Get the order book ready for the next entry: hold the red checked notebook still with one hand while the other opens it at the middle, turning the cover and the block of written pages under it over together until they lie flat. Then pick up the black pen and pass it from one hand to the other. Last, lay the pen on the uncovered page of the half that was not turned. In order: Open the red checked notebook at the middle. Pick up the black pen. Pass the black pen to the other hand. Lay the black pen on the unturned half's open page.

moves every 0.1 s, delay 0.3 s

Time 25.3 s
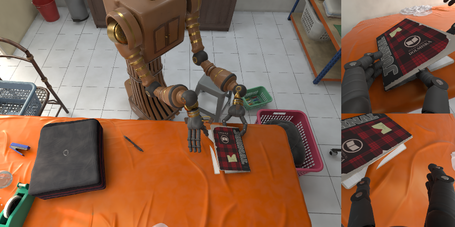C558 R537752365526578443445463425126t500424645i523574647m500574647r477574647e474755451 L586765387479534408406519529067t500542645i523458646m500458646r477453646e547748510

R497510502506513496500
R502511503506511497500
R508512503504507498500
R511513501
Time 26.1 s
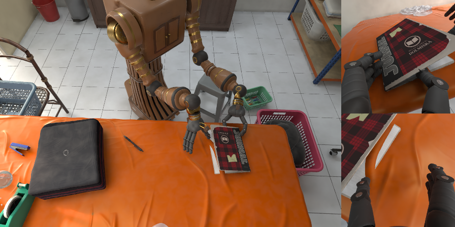C558 R537761367517584448422480441126t500424645i523574647m500574647r477574647e476754453 L586765387479534408406519529068t500543645i523458646m500458646r477453646e547748510

L501479499503494515500
Rt500500499 L503473500505492521500t500502500i500497500m500497500
L507472501505492523500t500502500r500501500
L509478502504493521500t500502500
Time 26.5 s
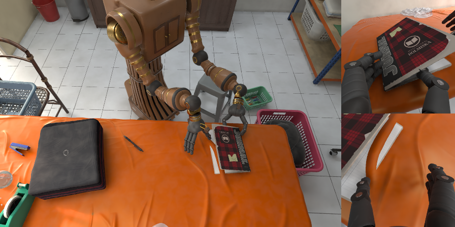C558 R538763367518583448421481441126t500424645i523574647m500574647r477574647e476755453 L586763387479534408404513527069t500545645i523458646m500458646r477453646e547748509

L506489502502496512500t500502500
hold
L500500500
Rt500500501 Lt500499500
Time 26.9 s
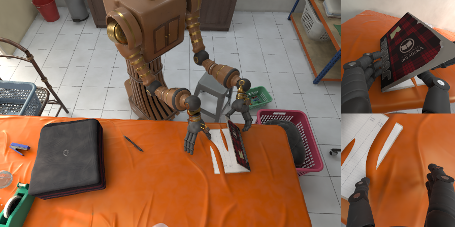C558 R538763367519583448421481441126t500424644i523574647m500574647r477574647e476755453 L588752388479534408403480515073t500546645i523455646m500455646r477455646e549746508

R500500500500500500500t500501501 Lt500499500
hold
hold
hold
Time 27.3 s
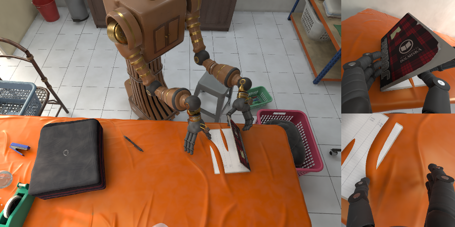C558 R538763367519584448421481441126t500424645i523574647m500574647r477574647e475755453 L588752388479534408404477514074t500547645i523455646m500455646r477455646e549746508

hold
R500502500499500501500 L502496501501498505500
R500503500499500502500 L506492502503496511500
L512489503504494516500
L516489504504492520500
